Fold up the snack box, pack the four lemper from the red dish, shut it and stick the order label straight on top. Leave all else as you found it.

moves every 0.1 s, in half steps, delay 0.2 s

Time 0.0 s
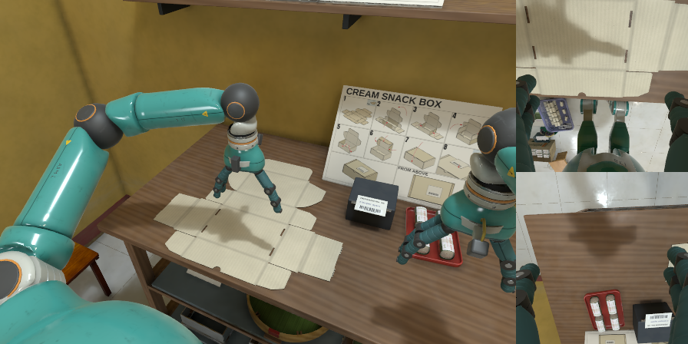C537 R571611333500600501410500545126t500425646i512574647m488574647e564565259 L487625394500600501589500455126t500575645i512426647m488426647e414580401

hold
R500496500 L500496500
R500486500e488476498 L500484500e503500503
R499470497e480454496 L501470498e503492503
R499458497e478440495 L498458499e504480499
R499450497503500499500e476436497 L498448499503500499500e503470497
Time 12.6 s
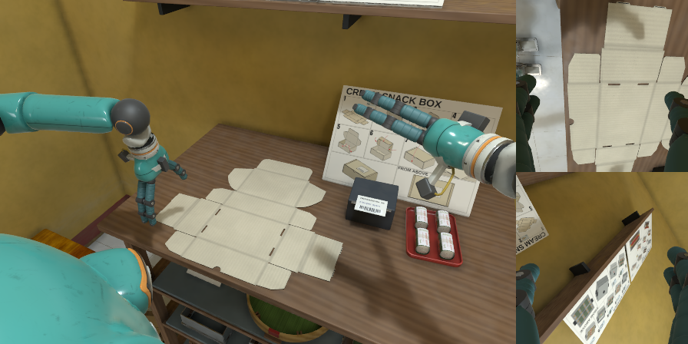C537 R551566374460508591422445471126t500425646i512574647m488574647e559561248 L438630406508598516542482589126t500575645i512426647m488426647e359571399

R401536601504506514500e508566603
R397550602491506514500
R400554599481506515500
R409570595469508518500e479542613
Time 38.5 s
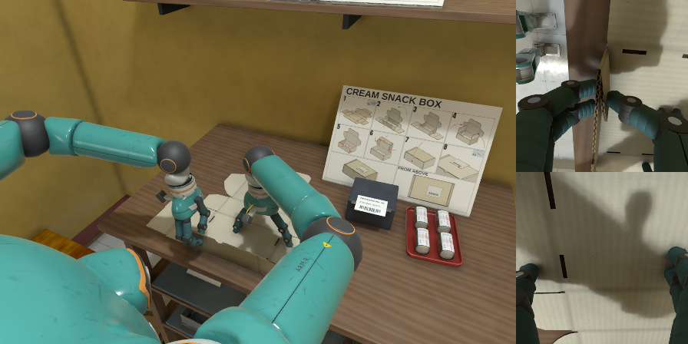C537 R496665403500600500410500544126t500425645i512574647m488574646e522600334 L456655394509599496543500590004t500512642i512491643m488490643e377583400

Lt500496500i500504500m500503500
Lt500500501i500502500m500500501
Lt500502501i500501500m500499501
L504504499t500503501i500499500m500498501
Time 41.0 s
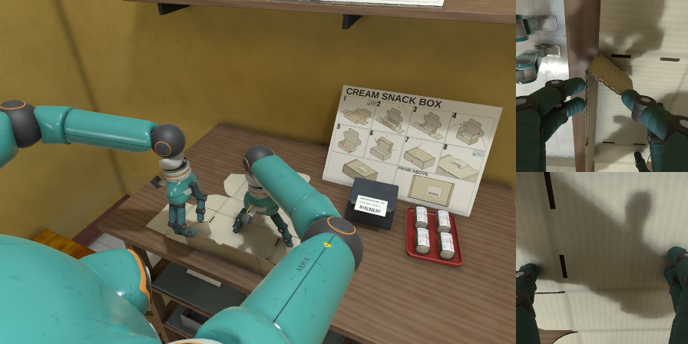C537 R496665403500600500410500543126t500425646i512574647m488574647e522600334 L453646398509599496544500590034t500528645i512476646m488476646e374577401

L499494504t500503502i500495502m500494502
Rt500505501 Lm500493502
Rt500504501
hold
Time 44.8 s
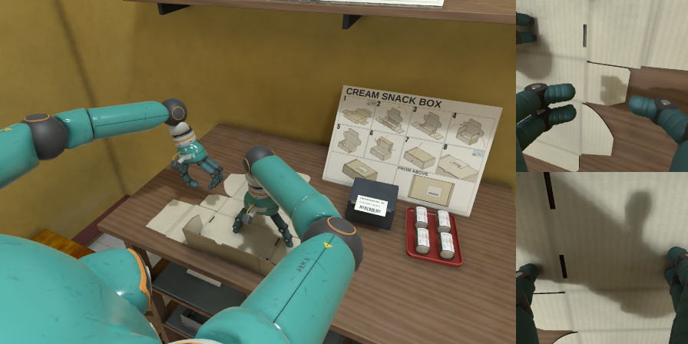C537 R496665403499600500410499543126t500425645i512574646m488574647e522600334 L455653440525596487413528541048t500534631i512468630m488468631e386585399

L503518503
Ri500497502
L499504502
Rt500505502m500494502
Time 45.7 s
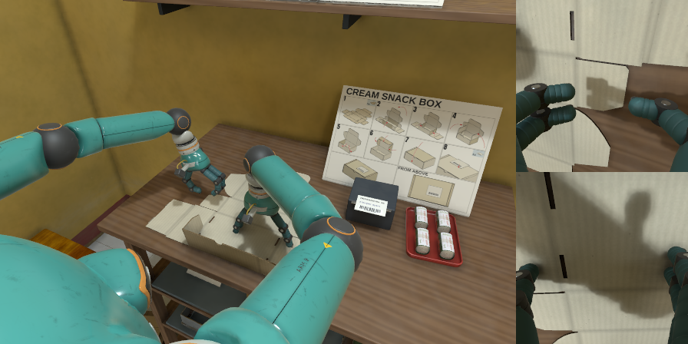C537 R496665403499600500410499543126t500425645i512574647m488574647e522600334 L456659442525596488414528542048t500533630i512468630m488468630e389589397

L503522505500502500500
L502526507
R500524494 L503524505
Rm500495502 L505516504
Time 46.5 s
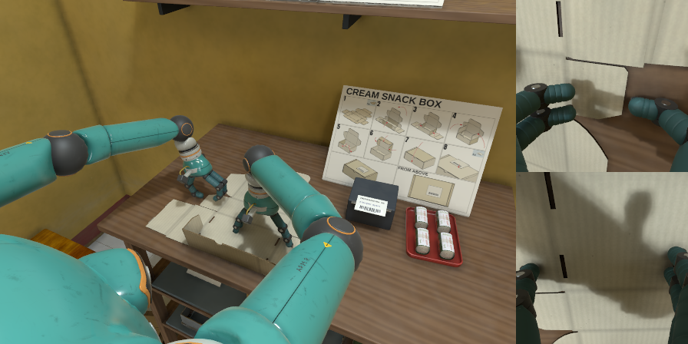C537 R496665403500600500410500543126t500425646i512574647m488574647e522600334 L456665443525596488414528543048t500533630i512468630m488468630e393592396

Rt500505502
L499506502
Ri500497501 L499510502
Rm500495502 L502512501
Rt500504501m500495501 L502510501
L501502503
hold
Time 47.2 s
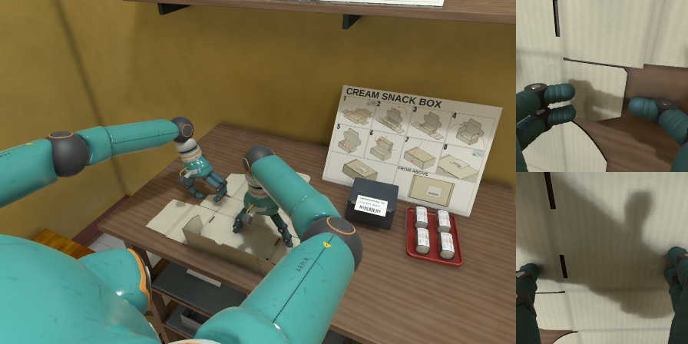C537 R496665403500600500410500543126t500425646i512574646m488574647e522600334 L456666443525596488414527543048t500533629i512468630m488468630e394593395

hold
hold
L500502500
Rm500495502
L502502501t500499500
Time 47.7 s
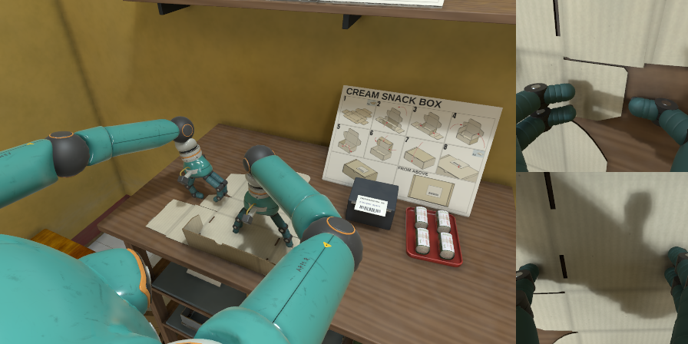C537 R496665403499600500410500543126t500425645i512574646m488574646e522600334 L456666443525596488414527543048t500533629i512468630m488468630e394593395

Rm500494503 L507502498
L512502495
R499524496t500505502 L512502495
L511502497
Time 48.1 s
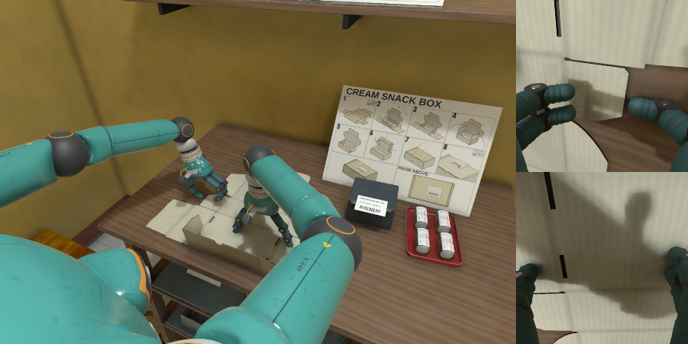C537 R496665403499600500410500543126t500425645i512574646m488574646e522600334 L457666443525596488414528543047t500533629i512468630m488468630e394593395

L511502497
hold
hold
Rm500495502
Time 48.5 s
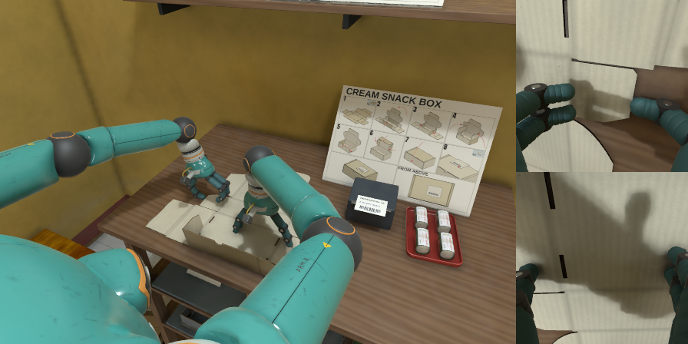C537 R496665403499600500410499543126t500425645i512574646m488574647e522600334 L458666442525596488414527543050t500535630i512468630m488468630e395593395

L507504498t500496499
Rt500506503i500497502 Lt500496500
hold
Lt500495500
hold
Ri500497501 Lt500494500
L509502497
L509496497t500494500
L509490497t500494500
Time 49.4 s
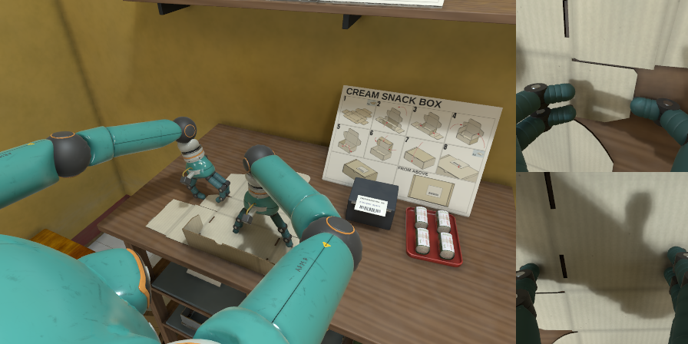C537 R496665403500600500410500543126t500425646i512574647m488574647e521600334 L458666442524596488414527543049t500535630i512468630m488468630e395593395

R500526494t500505502 L509486497t500493500
L511484497t500493500
R500524494 L512482495
L512480495t500493499
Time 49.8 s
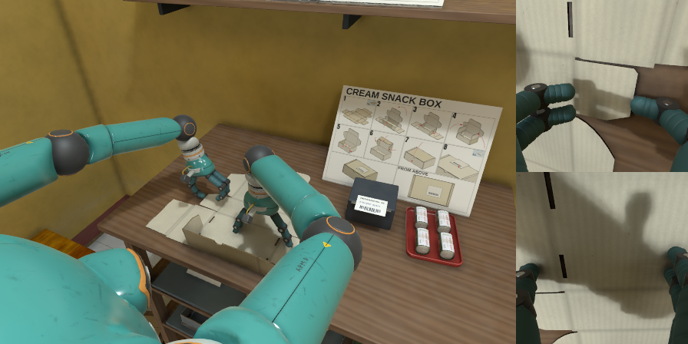C537 R496665403500600500410500543126t500425646i512574647m488574647e522600334 L458664442524596488414527543050t500535632i512468630m488468630e394592396

L512482495t500492498
Rt500505501m500496502 L514482494
Rt500504501i500497501 L514484494
L514488496
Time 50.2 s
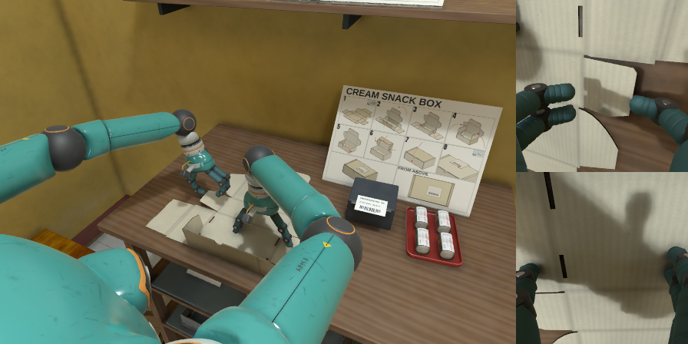C537 R496665403500600500410500543126t500425646i512574647m488574647e522600334 L459660441524596488414527543049t500535633i512468630m488468630e393590396

Ri500497501 L511494497
R499524496 L509496497
Lt500497500
L504506499t500498501
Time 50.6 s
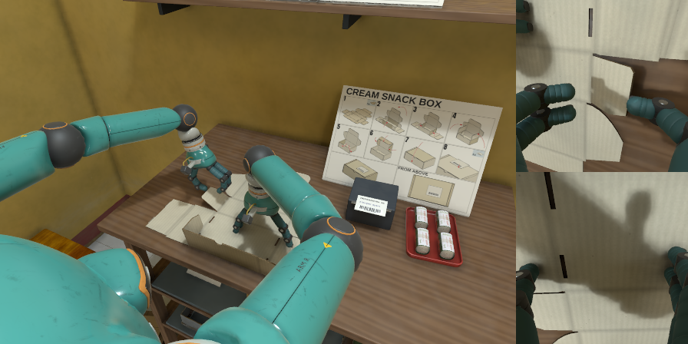C537 R496665403499600500410499543126t500425645i512574647m488574647e522600334 L460656441524596488414527543046t500531631i512468630m488468630e393588397

L502512501t500499501
L500518500t500499501
L502520501t500499500
Rm500495501 L503520499t500499500
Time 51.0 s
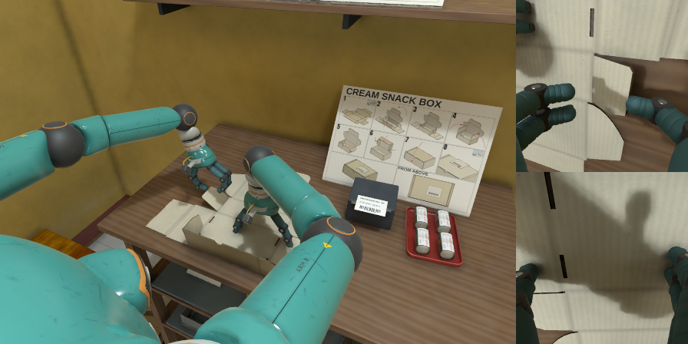C537 R496665403499600500410499543126t500425645i512574647m488574647e522600334 L460656441525596488414527543046t500531631i512468630m488468630e393588397

hold
Rt500505502
hold
hold
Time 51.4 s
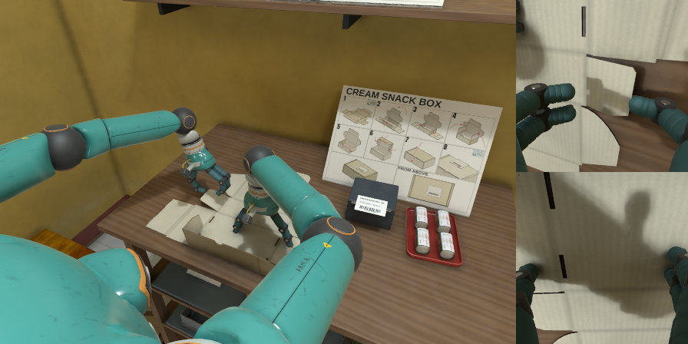C537 R496665403499600500410499543126t500424645i512574647m488574646e522600334 L459659441524596488414527543049t500534632i512468630m488468630e393589396

L502504501
L499508502
L494514505496500499500
Rt500506503 L490520505
Rm500495503 L490526505
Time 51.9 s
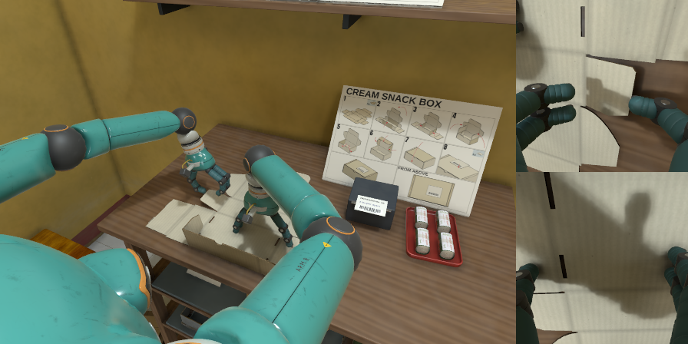C537 R496665403499600500410499543126t500424645i512574646m488574646e521600334 L459659442525596488414527543048t500534632i512468630m488468630e393590396

L492530504
Rt500506502 L497526503t500501498
L501518503t500502498
Rm500495502
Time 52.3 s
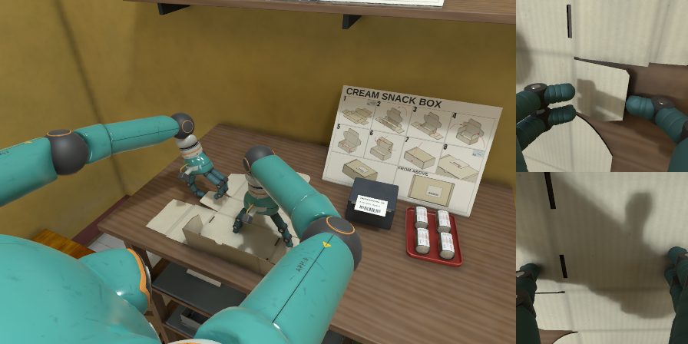C537 R496665403500600500410500543126t500425646i512574646m488574647e521600334 L457664442525596487414528543046t500531632i512468630m488468630e394592395

Rt500505502
hold
hold
L502504501
L509504499
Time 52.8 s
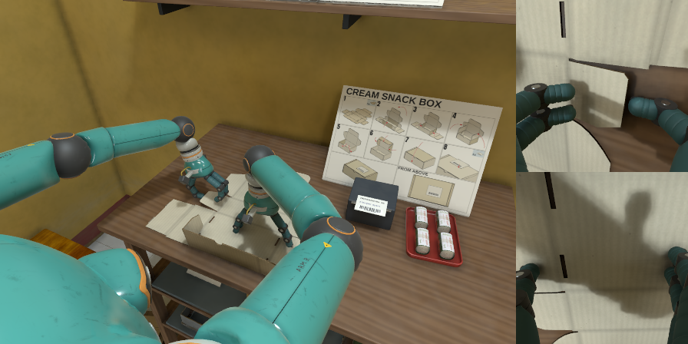C537 R496665403500600500410500543126t500425646i512574646m488574647e522600334 L457666442525596487414528543048t500533630i512468630m488468630e395593395

Rt500505502m500495501 L512502495
L512502495
L506502500
L506502500
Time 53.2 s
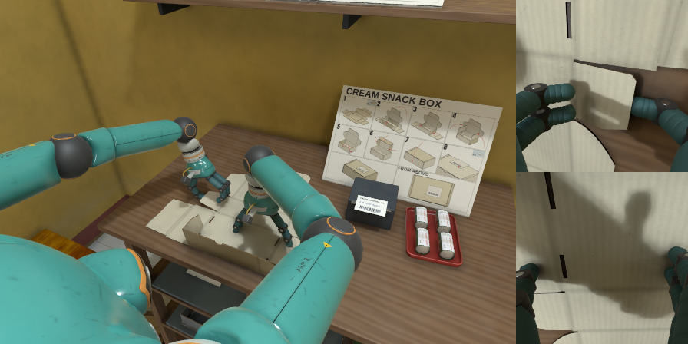C537 R496665403500600500410500543126t500425646i512574646m488574647e522600334 L459666441525596487414528543048t500533630i512468630m488468630e396593395

L507498498
L507492498
L509488499
L511484497
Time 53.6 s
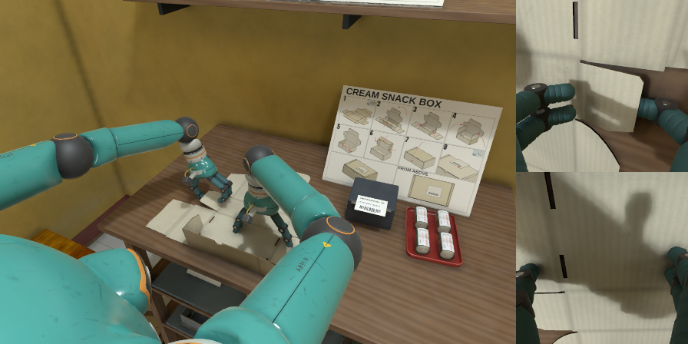C537 R496665403500600500410500543126t500425646i512574646m488574646e521600334 L460665441525596487414528543048t500533630i512468630m488468630e397593394

Rt500504502m500495503 L514484494
L514484494
Ri500496502 L517486493t500499499
Rm500495502 L517484493
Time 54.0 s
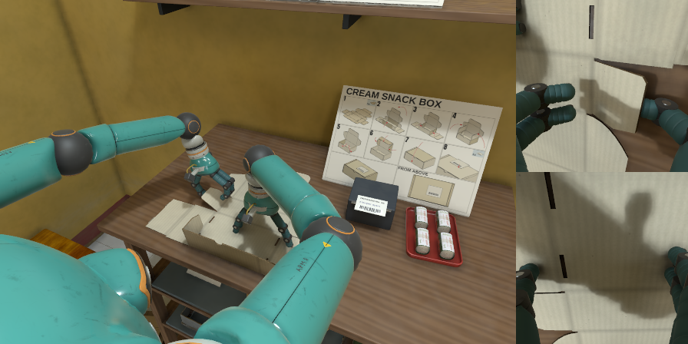C537 R496665403500600500410500543126t500425646i512574646m488574647e521600334 L462662439525596487414528543048t500534630i512468630m488468630e397592395

R500526494 L514488496
Rt500504501i500497501
hold
hold
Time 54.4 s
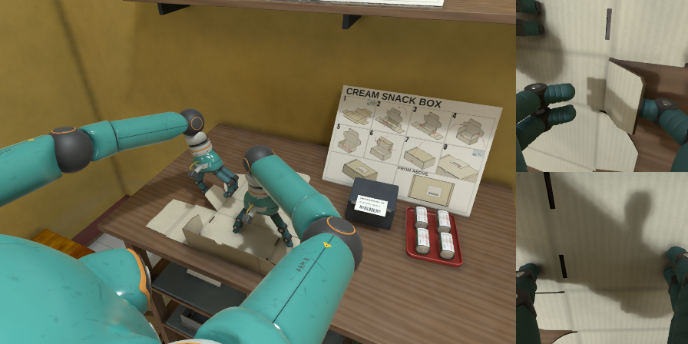C537 R496665403499600500410499543126t500425646i512574647m488574647e522600334 L465659438525596487414528543048t500534629i512468630m488468630e397590395

Rm500495501 L501504503507498498500
L506504500512496495500t500499500
L517500493517496493500
L532494485519496491500
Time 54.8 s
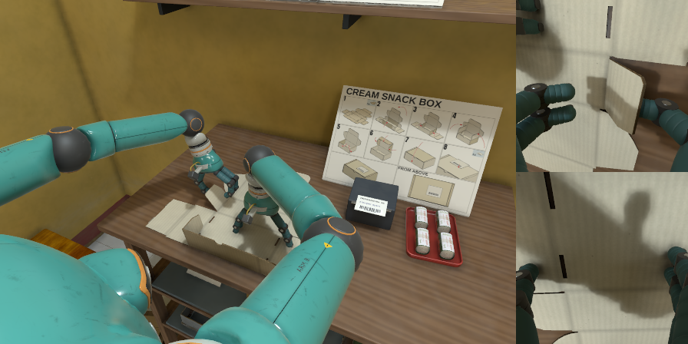C537 R496665403499600500410499543126t500424645i512574647m488574647e522600334 L465659438526596490414528543048t500533629i512468630m488468630e396590395

L545494476515494492500
L552498474511496493500
Rt500505502m500495502 L555510473508498496500
L549520478505498497500t500498500
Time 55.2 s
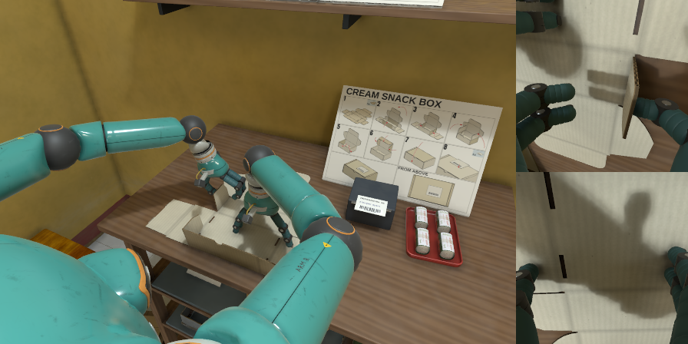C537 R496665403499600500410499543126t500424645i512574647m488574646e522600334 L473657435532595503414528543048t500534629i512468630m488468630e390590397

L539528483
L526528489
Rt500506502 L517522493t500499501
Rt500506503m500495503 L509514497t500500501
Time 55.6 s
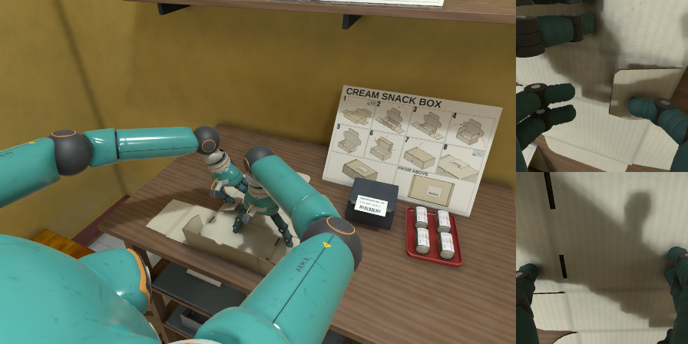C537 R496665403499600500410499543126t500424645i512574646m488574646e521600334 L482661430533594506414528543047t500532629i512468630m488468630e396592395

L504508501
Rt500506503 Lt500501501
hold
Lt500501501
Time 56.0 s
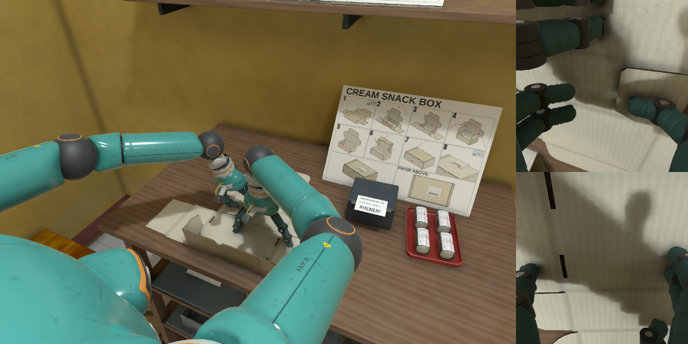C537 R496665403500600500410500543126t500425646i512574647m488574647e521600334 L484663429533594506414528543047t500532630i512468630m488468630e399594394

L499504502
Rt500505502
Lt500502501
L501504503500500500500
Rt500505501m500495501
Rt500504501
hold
L499504502
hold
Lt500502501
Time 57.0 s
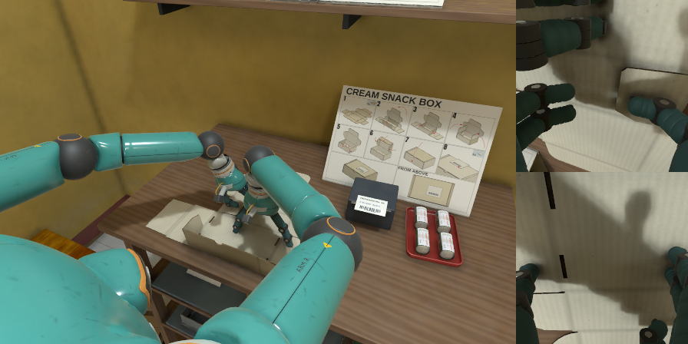C537 R496665403500600500410500543126t500425645i512574646m488574646e522600334 L484663429533594506414527543047t500532630i512468630m488468630e399593394

Rm500494502
hold
L499502504
Rt500505502 L497496503e496490505
Rm500494503 L492480506t500502501
L486462510
L481442515
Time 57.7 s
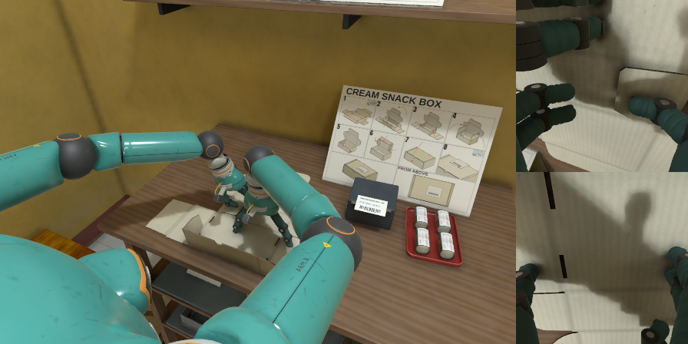C537 R496665403499600500410499543126t500425645i512574646m488574646e521600334 L483663430533594506414527543048t500533631i512468630m488468630e398593394

L479432514497500501500t500500499
L482440511t500499498
Rt500506503 L489458507497502501500
L494482505
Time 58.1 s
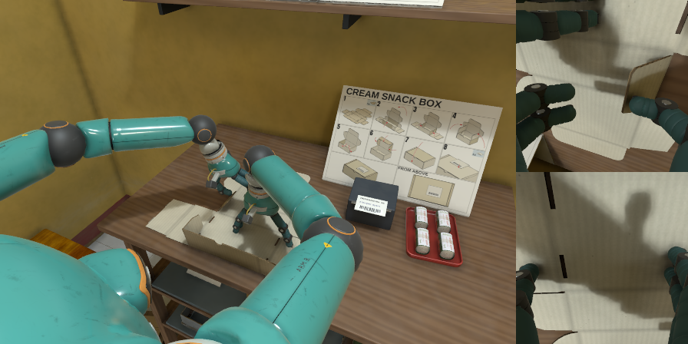C537 R496665403499600500410499543126t500425645i512574647m488574647e522600334 L479651432533594506414527543049t500534631i512468630m488468630e393586397

hold
Ri500496502
Rt500506502
hold
